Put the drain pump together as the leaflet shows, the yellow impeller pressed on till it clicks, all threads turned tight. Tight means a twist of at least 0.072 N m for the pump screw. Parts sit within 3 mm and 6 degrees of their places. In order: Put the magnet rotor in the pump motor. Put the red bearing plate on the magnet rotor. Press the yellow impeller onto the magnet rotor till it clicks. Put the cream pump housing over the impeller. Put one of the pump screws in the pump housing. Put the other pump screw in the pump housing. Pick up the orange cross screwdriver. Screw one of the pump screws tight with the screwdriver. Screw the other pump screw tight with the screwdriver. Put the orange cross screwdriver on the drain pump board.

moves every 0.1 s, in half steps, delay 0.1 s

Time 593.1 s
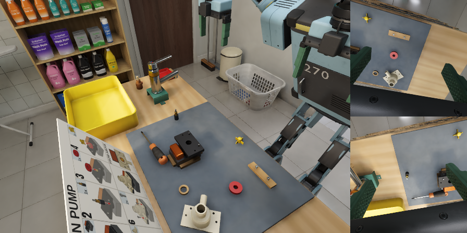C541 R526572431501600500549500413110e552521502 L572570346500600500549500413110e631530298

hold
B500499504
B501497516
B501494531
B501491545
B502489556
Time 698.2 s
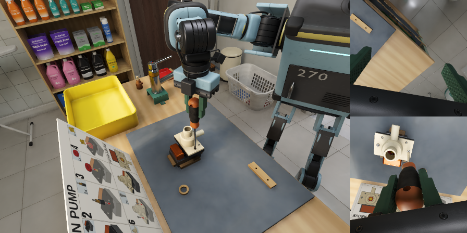C541 R505598363496600498565501424032e498552440 L604570327500600500584500445110e679531312

R499504493499614501500
R499504493499614501500
R498504494499616501500e506488489
R496504493497616500500
R495504494499614499500
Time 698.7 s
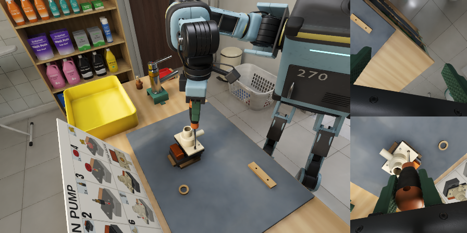C541 R505598362496600503462501407032e500548437 L604570327500600500584500445110e679531312

R495504494500614500500e506488492
R497498497499584501500e506484498
R499490499499528501500
R500478500499470501500
R503468503499422501500
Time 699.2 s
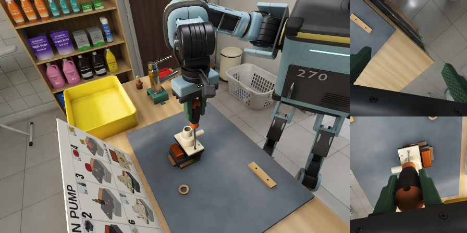C541 R504597361498600504414500448032e500546436 L604570327500600500584500445110e679530312

R504472504500396500500e498502507
R504486504501388501500e498502507
R501498504500386500500e495508510
R501500504500386500500
R500500506500388500500
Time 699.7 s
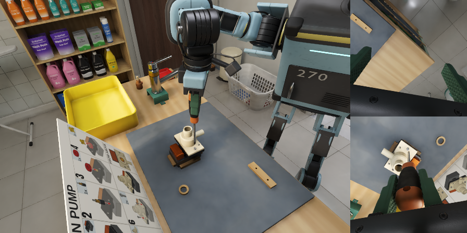C541 R505593362495600500497500400032e499548439 L604569327500600500584500445110e679530312

R498500504501388501500e494514511
R498500504501388501500
R497500505500386500500e495510512
R496500504500386500500
R494500502499388501500
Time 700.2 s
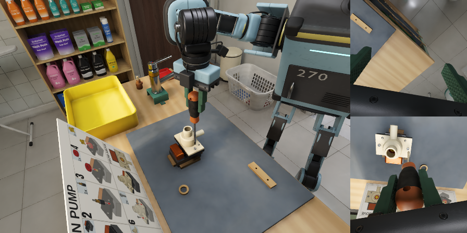C541 R505593364498600496586500450032e498552442 L604570327500600500584500445110e679530312

R494500502499388501500e496514501
R494498500500390503500
R496500498501392501500e499508496
R496500498500390500500
R496500498500388500500e499508493
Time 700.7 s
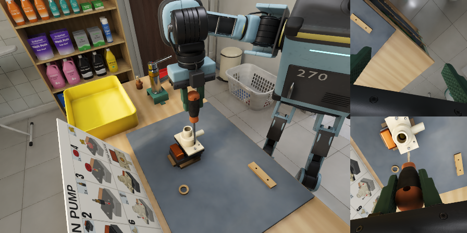C541 R503593364502600496586500551032e497555441 L604570327500600500584500445110e679531312

R496500496499386501500
R498500494499386501500e502500487
R499502496500388503500
R500498494500388503500
R500500494500388500500
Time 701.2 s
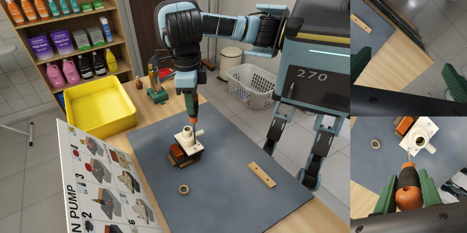C541 R502593362504600501486500599032e497557437 L604570327500600500584500445110e679531312

R502500496500408500500e502502487
R501500499500454500500
R500498500
R500500500500498500500
R500500500
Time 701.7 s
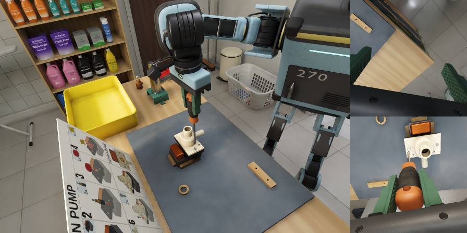C541 R503593362504600503446500584032e497557435 L604570327500600500584500445110e679531312

hold
R500506500
R499522501
R499530501
R500528500
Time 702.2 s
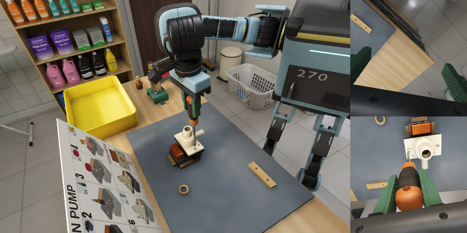C541 R502597362504600503446500584032e497559436 L604570327500600500584500445110e679531312

R500518500500522500500
R500508503500568500500e498500513
R500506506500602500500e499492520
R500506506499614499500
R498506504500616497500
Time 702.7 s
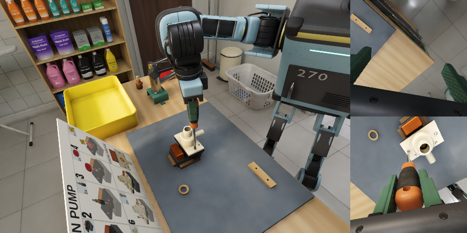C541 R502598363504600499520500598032e496559439 L604570327500600500584500445110e679531312

R501506501500614497500e499494514
R503506503500612500500
R504506502500612500500
R503506500499610499500
R503506500499610499500e501492507
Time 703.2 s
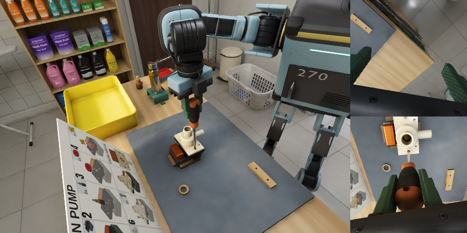C541 R503598364502600496591500541032e496558442 L604570327500600500584500445110e679530312

R504506499499612499500
R503506497500612500500
R504506496500612500500e503490497
R503506495499610501500
R503506495499610501500e505486493
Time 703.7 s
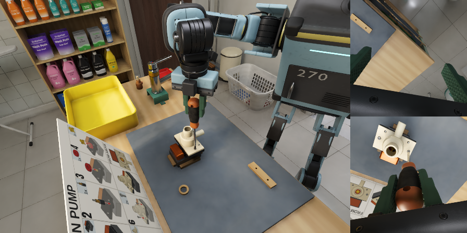C541 R505598364497600497581501441032e497554441 L604570327500600500584500445110e679531312

R500506494499614499500
R499506493499616499500
R499506493500616500500e505490488
R498506494499616501500
R498506494499618501500e506486492
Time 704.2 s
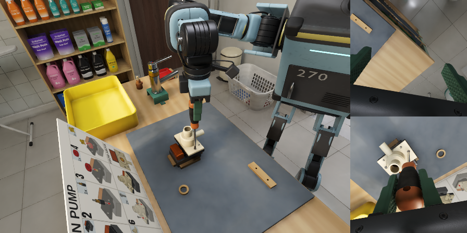C541 R505599362496600501485501401032e498551438 L604570327500600500584500445110e679531312

R496506496500616500500
R495506494500616500500
R495504497500612500500e505488493
R496496498500564500500
R499486501499506501500
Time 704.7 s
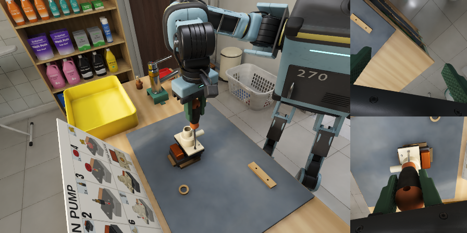C541 R504598361499600505412501453032e500548436 L604569327500600500584500445110e679530312

R501474501499448501500
R504468502501408501500
R504478504501392501500e498502507
R504492504500388500500e497504511
R501498504500388500500e495510512
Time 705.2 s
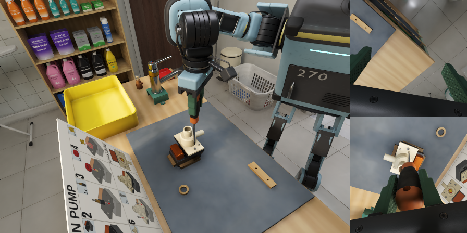C541 R505593362495600502472500404032e499548438 L604570327500600500584500445110e679530312

R500500506500388500500
R498500504500388500500
R498500504500388500500e495510512
R498500504501388501500
R496500504500388503500
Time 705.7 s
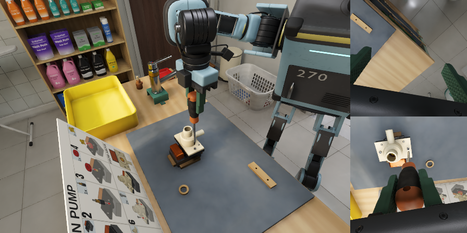C541 R505593363497600497571500430032e498552441 L604569327500600500584500445110e679531312

R496502504499386501500e495512510
R496500501500386500500
R496498501500388500500
R494500500501390501500e499506499
R494500500500390503500
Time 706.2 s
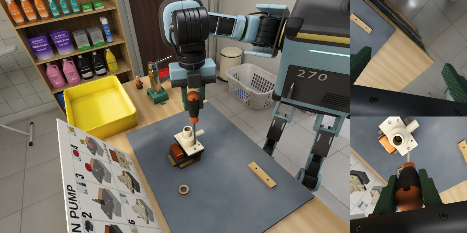C541 R503593364501600496596500528032e497555441 L604570327500600500584500445110e679531312

R497500497499388501500
R497500497500388500500e500504492
R496500496501386501500
R496498496500388503500
R499500496499388501500
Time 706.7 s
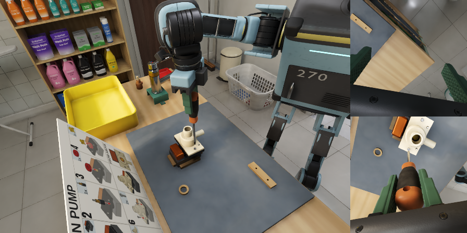C541 R502593363504600499521500598032e497557438 L604570327500600500584500445110e679531312

R502500496500386500500e502502487
R502500496500390500500
R502500496500426500500
R500500497500470500500
hold
